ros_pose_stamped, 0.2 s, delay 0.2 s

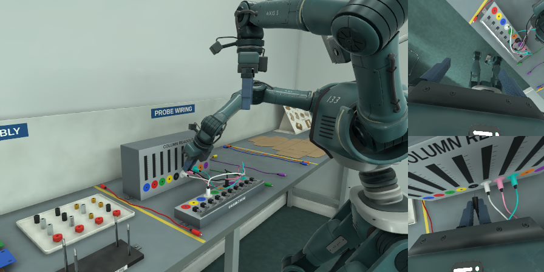R 588 -48 98, 48 -27 -84, -50 -87 -1, 13. L 362 205 377, 0 0 -100, 0 -100 0, 110. Base. Camera 328 936 450, 19 -96 -22, -98 -20 1
right_pose: {position: {x: 0.5876, y: -0.0485, z: 0.0975}, orientation: {x: 0.925, y: -0.249, z: 0.278, w: 0.069}}
right_gripper: {position: 0.0126}
left_pose: {position: {x: 0.3625, y: 0.2054, z: 0.3771}, orientation: {x: -1.000, y: 0.000, z: 0.000, w: 0.000}}
left_gripper: {position: 0.1100}
base: {forward: 0.0000, left: 0.0000, turn_left: 0.000}

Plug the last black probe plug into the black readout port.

right_pose: {position: {x: 0.5908, y: -0.0513, z: 0.0553}, orientation: {x: 0.927, y: -0.235, z: 0.286, w: 0.065}}
right_gripper: {position: 0.0004}
left_pose: {position: {x: 0.3623, y: 0.2057, z: 0.3770}, orientation: {x: -1.000, y: 0.000, z: 0.000, w: 0.000}}
